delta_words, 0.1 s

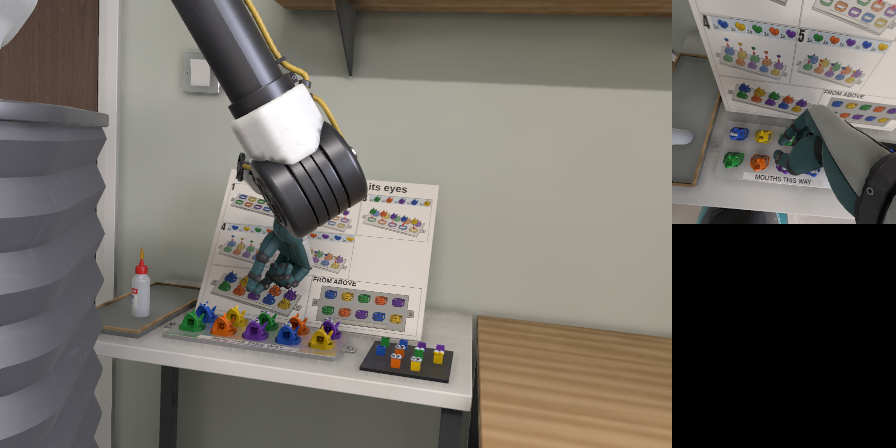R -118 252 1016, -53 84 -15, 42 40 81, 1, tips 15 34 124, 16 58 125, 6 43 74, -10 40 65, -21 39 59. Base. Camera 336, 1 13 99, 100 -6 0

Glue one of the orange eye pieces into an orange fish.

R right 55 down 5 near 16 tipnear 7 cw 11 tipright 9 open 3t500498501i500503501m500500500r500500501l500500501 B500500500
